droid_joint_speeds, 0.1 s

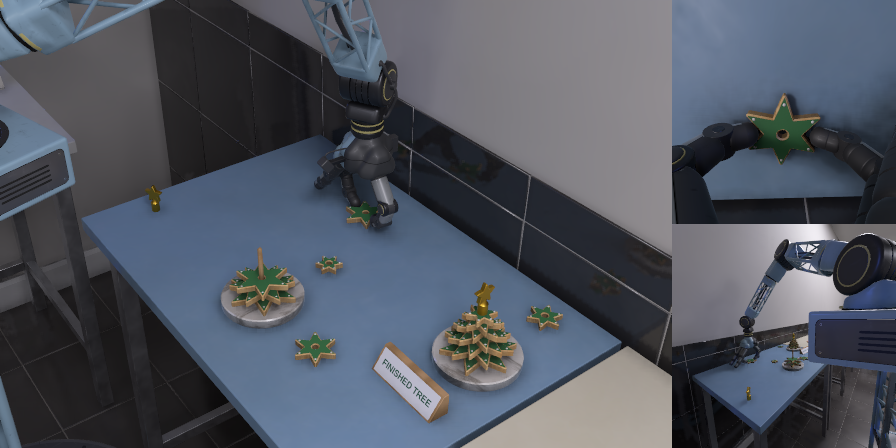R joints 44 61 29 98 -49 34 -57, 682 -266 8, 0 0 -100, 33 94 0, 53, tips 0 -39 161, 30 123 159, 0 37 163, -30 125 157. Torso joints 627. Camera -445 -1141 971, 63 53 -57, 64 -77 -1

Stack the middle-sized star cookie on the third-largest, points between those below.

[0.00, 0.00, 0.00, 0.00, 0.00, 0.00, 0.00, 0.72, 0.000, 0.010, 0.000, 0.000, 0.000, 0.000, 0.000, -0.010, 0.000, 0.000, 0.000, 0.000, 0.000]
